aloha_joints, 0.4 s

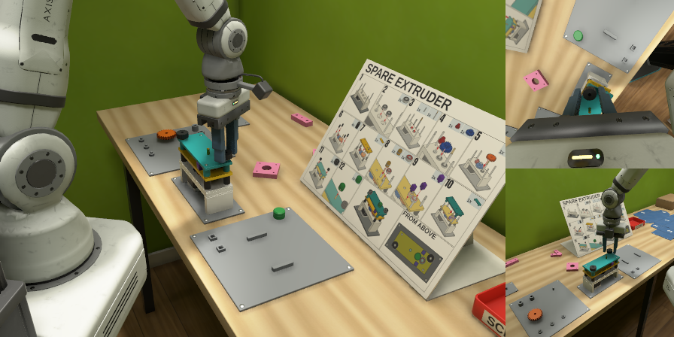R joints 34 14 131 0 35 77, 371 -213 126, 0 0 -100, -93 36 0, 32. Torso joints 489. Base. Camera -485 -404 568, 87 14 -48, 16 -99 0
[0.600, 0.249, 2.286, -0.002, 0.605, 1.342, 0.30, 0.489, 0.000, 0.000, 0.000]

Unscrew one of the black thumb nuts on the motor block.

[0.599, 0.249, 2.289, -0.003, 0.598, 2.267, 0.30, 0.489, 0.000, 0.000, 0.000]
